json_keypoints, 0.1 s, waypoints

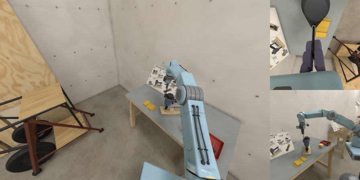R 723 167 1096, -1 0 -100, -99 17 1, 4. Camera 21 215 1582, 73 27 -63, 34 -94 0
{"arm": {"points": [724.6, 167.3, 1215.7, 735.4, 164.8, 1095.6, 711.5, 168.9, 1095.8]}}

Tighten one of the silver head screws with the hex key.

{"arm": {"points": [721.4, 164.6, 1216.5, 729.1, 168.3, 1096.4, 711.5, 159.0, 1096.6]}}
